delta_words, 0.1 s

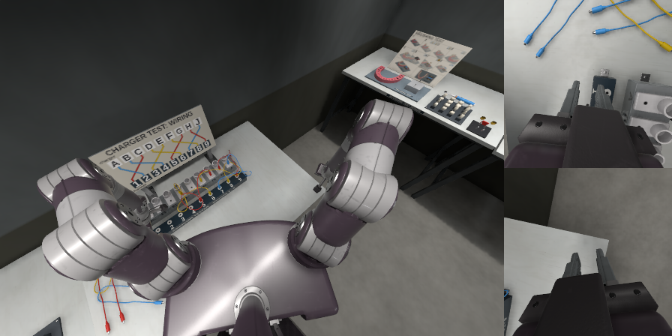R 351 729 414, 22 89 41, 88 0 -48, 32. L -446 789 139, -14 94 -32, -57 19 80, 32. Base. Camera 912, 0 85 53, 100 0 0

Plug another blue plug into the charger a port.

R right 0 L left 19 down 4 near 16 tipaway 1 ccw 17 tipleft 1 B500500500
